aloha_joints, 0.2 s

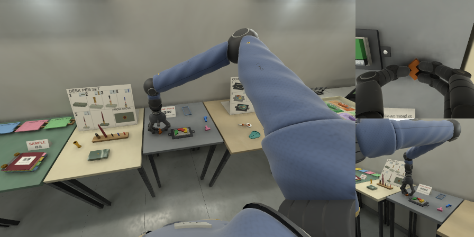R joints 103 19 -119 104 -64 6 87, 720 -18 789, 0 0 -100, 7 100 0, 17, tips 0 -22 159, 15 18 159, -15 18 160. Torso joints 624. Camera 138 -22 1445, 71 -16 -68, -22 -98 0
[1.798, 0.330, -2.069, 1.814, -1.115, 0.102, 1.523, 0.11, 0.000, -0.022, 0.159, 0.015, 0.018, 0.159, -0.015, 0.018, 0.160, 0.624]

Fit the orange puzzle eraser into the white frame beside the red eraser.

[1.797, 0.330, -2.070, 1.814, -1.115, 0.102, 1.523, 0.02, 0.000, -0.017, 0.156, 0.015, 0.014, 0.158, -0.015, 0.014, 0.159, 0.625]
